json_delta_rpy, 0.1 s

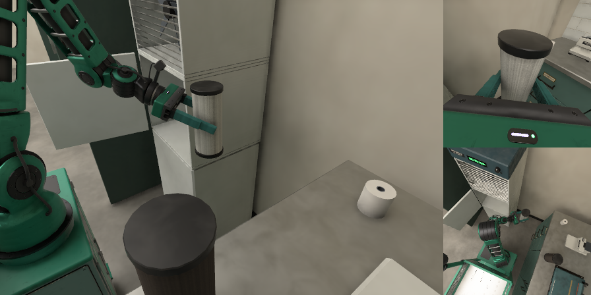R 759 -110 960, 65 -66 -37, -71 -70 -1, 76. Camera 402 -649 1319, 47 67 -57, 82 -58 0

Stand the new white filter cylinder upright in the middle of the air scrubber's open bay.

{"arm": {"position": {"x": -7.9, "y": 21.1, "z": -7.3}, "rotation": {"roll": 0.0, "pitch": 0.0, "yaw": 0.5}, "grip": 0.54}}
